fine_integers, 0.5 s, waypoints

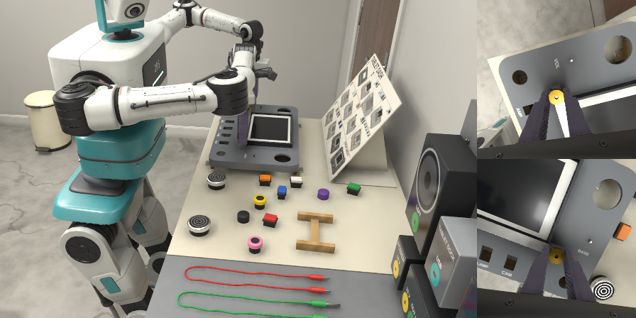R 358 133 85, 0 0 -100, 24 -97 0, 26. L 357 381 85, 0 0 -100, 99 -12 0, 24. Base. Camera 459 -1030 720, -8 85 -52, 99 11 2
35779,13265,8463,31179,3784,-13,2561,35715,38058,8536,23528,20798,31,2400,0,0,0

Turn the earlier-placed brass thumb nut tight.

35780,13261,8466,28132,-13982,-5,35,35720,38057,8440,30936,5543,19,0,-2,0,3
